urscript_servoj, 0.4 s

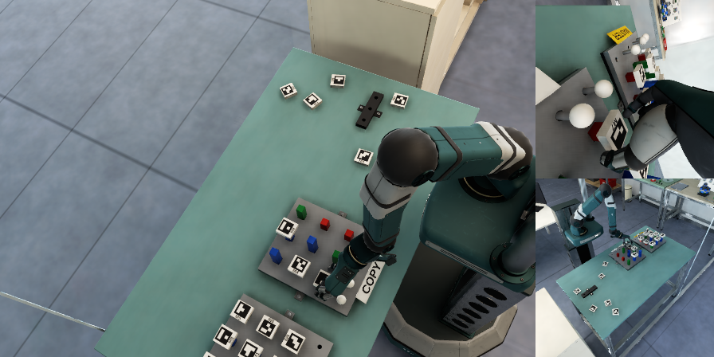R joints -59 44 138 -49 -44, 295 369 67, 51 4 -86, -5 100 1, 39, tips 15 10 124, 15 84 125, 6 43 74. Torso joints 755. Base. Camera 86 622 1322, 36 -31 -88, -82 -55 -15
servoj([-1.0315, 0.7624, 2.4074, -0.8538, -0.7671])
rq_move(151)
set_thumb([0.015, 0.010, 0.124])
set_index([0.015, 0.084, 0.125])
set_middle([0.006, 0.043, 0.074])
set_torso([0.755])
set_base([0.000, 0.000, 0.0000])

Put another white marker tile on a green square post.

servoj([-0.8791, 0.6142, 2.4836, -0.7720, -0.6568])
rq_move(152)
set_thumb([0.015, 0.009, 0.124])
set_middle([0.006, 0.044, 0.074])
set_base([0.000, 0.000, -0.0003])
